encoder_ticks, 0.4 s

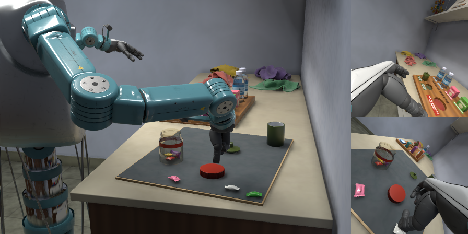R joints 26 62 -21 87 93 -65 -54, 462 -400 76, 0 0 -100, 58 81 0, 22, tips 17 21 106, 17 73 107, 6 44 74. L joints -25 45 38 138 33 -58 97, 429 430 247, 71 -41 -57, -50 -86 0, 96, tips 15 12 123, 21 -106 124, 4 -106 125. Torso joints 324. Base. Camera 54 -1308 484, 29 92 -28, 95 -31 -2
2339,2756,1804,3035,3111,1311,1429,22,17,21,106,17,73,107,6,44,74,1759,2565,2483,3617,2421,1387,3151,96,15,12,123,21,-106,124,4,-106,125,324,0,0,2048

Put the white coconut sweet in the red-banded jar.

2438,2689,1794,2783,3118,1247,1253,22,17,21,106,17,73,107,6,44,74,1758,2565,2484,3618,2421,1388,3151,96,15,12,123,21,-106,124,4,-106,125,324,0,0,2048
